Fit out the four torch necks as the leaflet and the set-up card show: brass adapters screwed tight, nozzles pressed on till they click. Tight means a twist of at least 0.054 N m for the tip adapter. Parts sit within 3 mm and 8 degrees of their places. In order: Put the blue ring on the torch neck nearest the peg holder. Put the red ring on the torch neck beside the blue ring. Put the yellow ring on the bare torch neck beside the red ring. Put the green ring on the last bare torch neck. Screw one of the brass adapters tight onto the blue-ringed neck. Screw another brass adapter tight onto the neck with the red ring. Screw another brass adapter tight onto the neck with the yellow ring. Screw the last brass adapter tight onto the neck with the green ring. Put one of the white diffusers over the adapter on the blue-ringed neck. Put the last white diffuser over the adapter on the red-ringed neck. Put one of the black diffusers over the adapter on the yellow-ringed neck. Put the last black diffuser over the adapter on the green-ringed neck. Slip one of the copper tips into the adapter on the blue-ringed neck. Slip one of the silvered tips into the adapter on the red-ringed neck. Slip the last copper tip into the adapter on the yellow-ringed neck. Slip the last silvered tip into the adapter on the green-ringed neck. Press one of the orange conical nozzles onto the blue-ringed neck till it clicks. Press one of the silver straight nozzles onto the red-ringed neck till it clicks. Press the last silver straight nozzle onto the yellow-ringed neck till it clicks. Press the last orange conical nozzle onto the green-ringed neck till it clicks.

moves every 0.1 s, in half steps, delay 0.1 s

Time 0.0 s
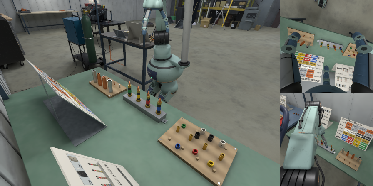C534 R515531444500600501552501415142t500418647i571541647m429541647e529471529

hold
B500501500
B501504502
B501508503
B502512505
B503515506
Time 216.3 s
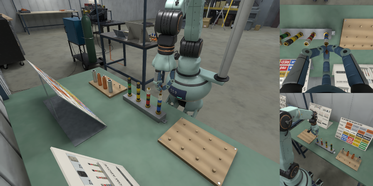C534 R524578381500600500527500404003t500491646i509505646m492505646e561475448

R500510500
R500510500
R498510501
R498510501
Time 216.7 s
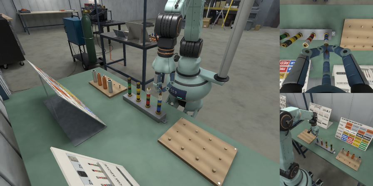C534 R524580381500600500527500404003t500491646i509505646m492505647e561475447

R500510500
R500510500
R500508500
hold
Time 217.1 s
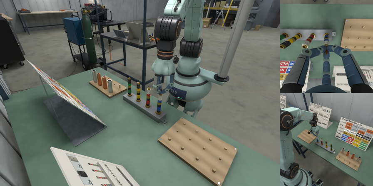C534 R524583381500600500527500404003t500491646i509505646m492505647e560476447

hold
Rt500504498i494497497m506496497
Rt500501500i499500500m501500500
Rt500498500i502501500m498501500
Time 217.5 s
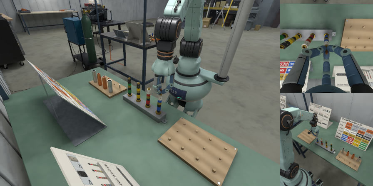C534 R524583381500600500527500404003t500491646i509505646m492505647e560476447

Rt500496500i503502500m496502500
Rt500493500i505503500m494503500
Ri505503500m495503500
Ri503502500m497502500
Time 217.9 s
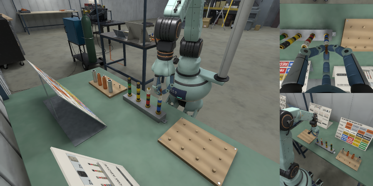C534 R524583381500600500527500404010t500487646i512506646m489507647e560476446

Rt500499500
hold
hold
R500476500
R498452501
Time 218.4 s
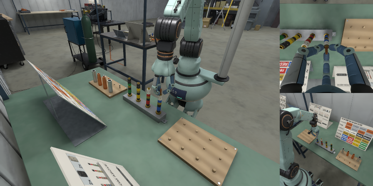C534 R524582381500600500527500404017t500483647i515508646m486509647e560476446

R491444511500504500500
R477444526500506500500
R455462551500510500500
R436478572500514500500
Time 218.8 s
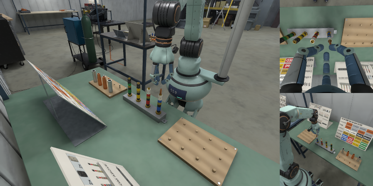C534 R520571385500600500524500403018t500483647i515508646m486509647e562474452

R427494580500514500500
R425504584501514502500
R426510583503514500500
R428516582503514500500
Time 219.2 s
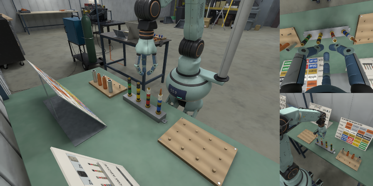C534 R505570403501600499513499401018t500483647i515508646m486509647e563472458

R427524580501516502500
R427530580501516502500
R427536580501514502500
R432542577501514502500
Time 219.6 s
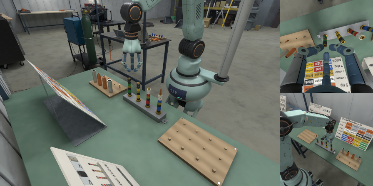C534 R489575421501600499502499400018t500483647i515508646m486509647e558473458

R435550575504514502500
R439558570504514502500
R443570562501514502500
R450582554501514502500
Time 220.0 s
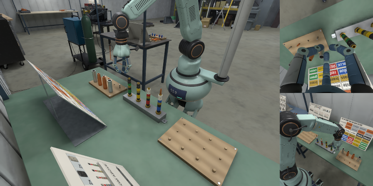C534 R475587437501600500491500400018t500483647i515508646m486509647e547477458

R466584536501512502500
R482582520501512502500
R493564507
R498540501
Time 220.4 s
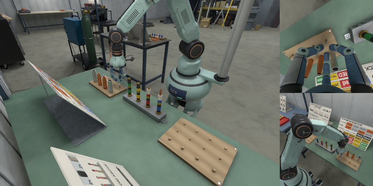C534 R469604444501600500482500402018t500483647i515508646m486509647e534484457

R502518499
R502508499
R500502500
hold
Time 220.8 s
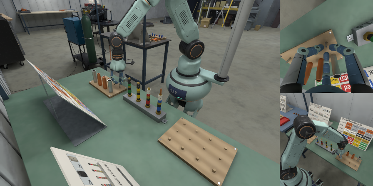C534 R469608443500600500482500402018t500483647i515508646m486509647e531486456

hold
R501512502
R503526500
R503532500
R500530500t500505500i496498500m504497500
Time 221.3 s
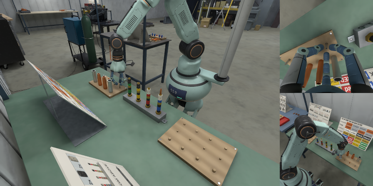C534 R469610444500600500482500402018t500483647i515508646m486509647e529487456

R500518500
R500506500t500505500m505497500
Rt500505500i496498500m505497500
Rt500505500i496498500m505497500
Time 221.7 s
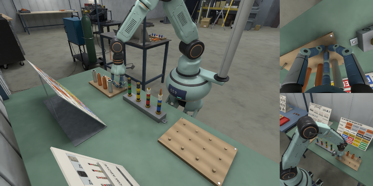C534 R469615444500600500482500402009t500488647i511507646m489506647e527488455

Rt500505500i496498500m505497500
Rt500502499i498498499m504498498
R500498500t500505497i493496496m508496495
R500480500t500508495i489494493m512493492
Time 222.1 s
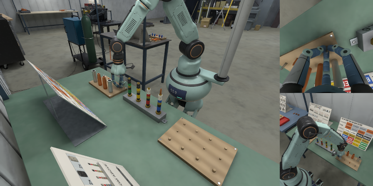C534 R469614444500600500482500402005t500491648i510506647m491505648e527488455

R500456500t500509494
R502436499500498500500t500508495i489494493
R505424497500494500500m511494493
R512412486500490500500
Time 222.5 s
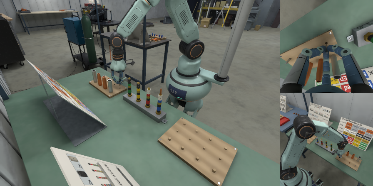C534 R469606444500600500482500402003t500491646i509505646m492504647e532485456

R522408472500486500500i490494494
R536414458500484500500
R547422445500482497500
R555436435500484497500
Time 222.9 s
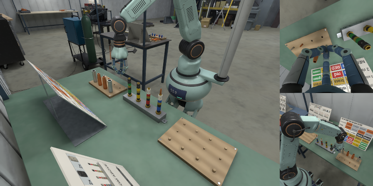C534 R474587438499600500492500400003t500491646i509505646m492504647e545477458

R557448431499484498500
R564456424499482498500
R567466421499484498500
R568476419499484498500
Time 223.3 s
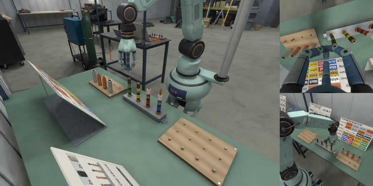C534 R487574423499600500505500400003t500491646i509505646m492504647e557473458

R566484420499484498500
R568492419499484498500
R569502420499484498500
R560518429499484498500
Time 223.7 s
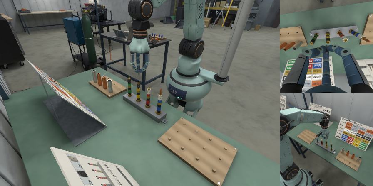C534 R502570406499600501517501401003t500491646i509505646m492504647e562472458

R546530443499486498500
R524534468499492498500
R509530489
R502518499m512495493
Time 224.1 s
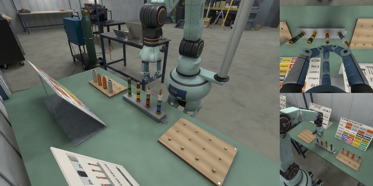C534 R512575394500600501527501404003t500491646i509505646m492504647e561474454

hold
R500502500
hold
hold
hold
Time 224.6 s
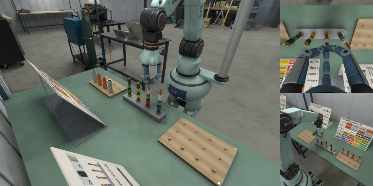C534 R512578393500600500527500404003t500491646i509505646m492504647e560474453

R500502500
R500506500
R500508500
R499508498
R499508498
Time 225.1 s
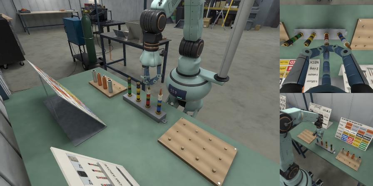C534 R512579393500600500527500404003t500491646i509505646m492504647e560474452

R500510500
R501510502
R501510502
R500510500
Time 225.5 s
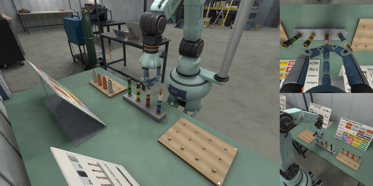C534 R512581393500600500527500404003t500491646i509505646m492504647e559474452

R500508500
R500506500
R500504500
hold
R500500500
